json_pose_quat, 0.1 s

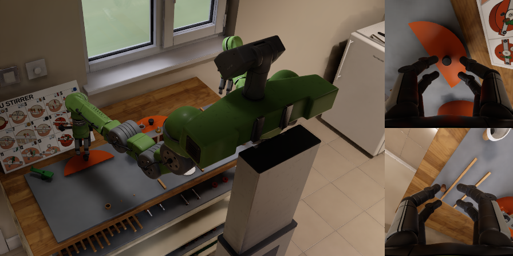R 582 -402 201, 0 0 -100, -63 78 0, 30, tips 19 -23 147, 18 23 147, -18 23 147, -18 -23 147. L 660 316 91, -2 0 -100, 88 -47 -2, 40, tips 18 28 146, 18 -28 147, -18 -28 147, -18 28 147. Base. Camera -630 734 1367, 60 -47 -65, -57 -82 7
{"right": {"position": [0.582, -0.402, 0.201], "rotation": [0.002, -0.335, 0.942, 0.001], "gripper": 0.030, "thumb": [0.019, -0.023, 0.147], "index": [0.018, 0.023, 0.147], "middle": [-0.018, 0.023, 0.147], "ring": [-0.018, -0.023, 0.147]}, "left": {"position": [0.660, 0.316, 0.091], "rotation": [0.004, -0.858, -0.513, 0.008], "gripper": 0.040, "thumb": [0.018, 0.028, 0.146], "index": [0.018, -0.028, 0.147], "middle": [-0.018, -0.028, 0.147], "ring": [-0.018, 0.028, 0.147]}, "base": [0.000, 0.000, 0.000]}

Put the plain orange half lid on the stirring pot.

{"right": {"rotation": [0.001, -0.335, 0.942, 0.002], "middle": [-0.018, 0.023, 0.146], "ring": [-0.018, -0.024, 0.146]}, "left": {"position": [0.664, 0.333, 0.076], "rotation": [0.006, -0.865, -0.502, 0.002]}}
